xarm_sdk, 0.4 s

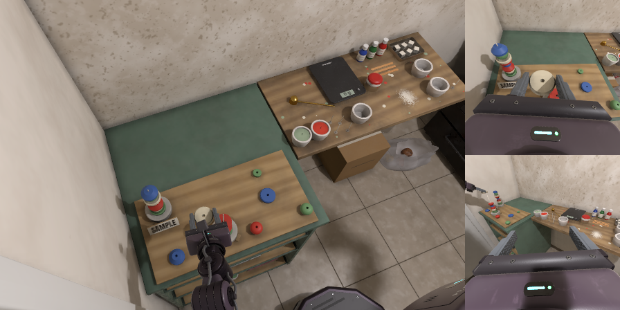R 313 -479 1127, 79 58 -22, 60 -80 3, 110. L 558 393 1086, 82 -16 -55, -19 -98 0, 55. Base. Camera 245 452 2033, 42 -20 -88, -42 -91 0
right.set_servo_cartesian([312.7, -478.7, 1127.4, 173.3, -77.5, 43.2])
right.set_gripper_position(850)
left.set_servo_cartesian([558.5, 393.0, 1085.6, 179.8, -56.9, -10.8])
left.set_gripper_position(422)
base.move(0.0, 0.0, 0.0)

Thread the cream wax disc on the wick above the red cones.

right.set_servo_cartesian([312.8, -479.4, 1127.1, 173.3, -77.4, 43.3])
left.set_servo_cartesian([548.8, 343.7, 1080.9, 179.7, -56.9, -10.7])
left.set_gripper_position(344)
base.move(0.0, 0.1, 0.0)
